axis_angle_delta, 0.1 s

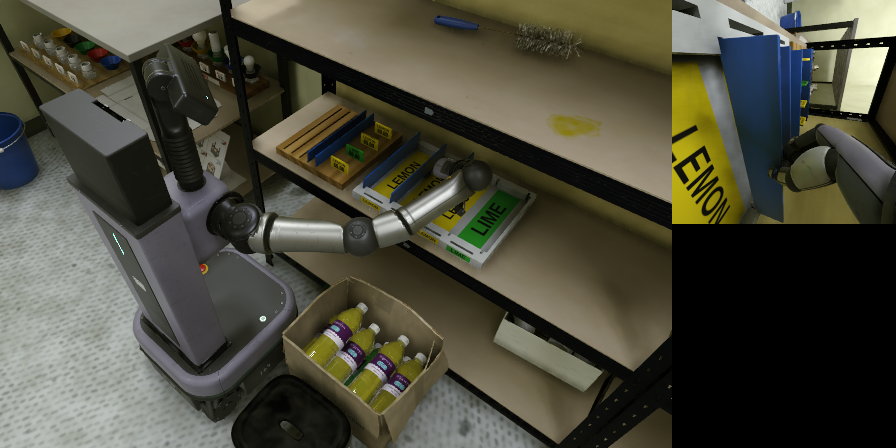R 537 -440 666, 64 5 -77, -2 100 4, 1, tips 12 33 104, 17 46 105, 3 47 106, -10 40 102. Base. Camera -378 -817 1521, 52 43 -74, 64 -77 0

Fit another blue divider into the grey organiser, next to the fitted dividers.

position: -0.1 -0.4 -0.1; rotation: 0.00 -0.41 0.91 1.6; gripper: 0.0; thumb: 0.0 0.6 -0.2; index: 0.0 -0.5 -0.2; middle: 0.0 -0.3 -0.1; ring: 0.0 0.0 0.0
base: 0.0 0.0 0.0
